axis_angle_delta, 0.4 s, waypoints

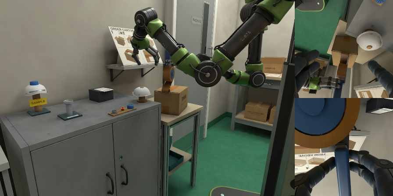R 561 -198 368, 99 -11 -8, 9 98 -15, 15, tips 0 -19 145, 12 13 146, -12 13 145. L 613 93 382, -14 -55 -82, 99 -14 -8, 84, tips 0 51 145, 12 -50 146, -12 -50 147. Base. Camera 318 993 436, 30 -92 -25, -95 -31 -1

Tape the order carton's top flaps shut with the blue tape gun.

right position: 1.0 7.8 -0.7; rotation: -0.99 0.12 0.00 22.2; gripper: 0.0; thumb: 0.0 2.9 -1.5; index: 0.0 -2.3 -1.1; middle: 0.0 -2.2 -1.1
left position: -0.2 -1.7 0.4; rotation: 1.00 -0.02 -0.03 0.6; gripper: 8.5; thumb: 0.0 0.0 0.0; index: 0.0 0.0 0.0; middle: 0.0 -0.1 0.0
base: 0.0 0.0 0.0
